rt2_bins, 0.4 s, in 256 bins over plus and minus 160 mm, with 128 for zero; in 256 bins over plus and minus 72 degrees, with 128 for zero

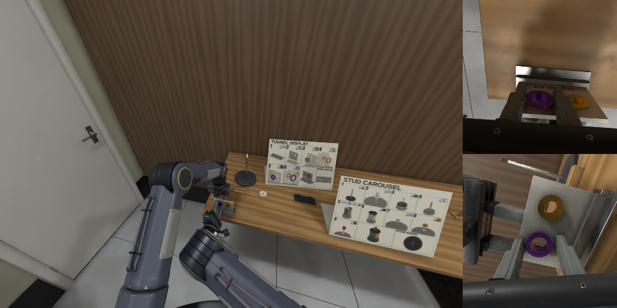R 563 120 63, 99 -16 0, -5 -34 -94, 42. L 592 116 67, -3 0 -100, -16 -99 0, 34. Base. Camera 61 9 774, 81 7 -59, 9 -100 0

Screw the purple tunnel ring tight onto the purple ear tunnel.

0 128 129 128 124 129 128 251 128 128 128 128 128 128 255 128 128 128
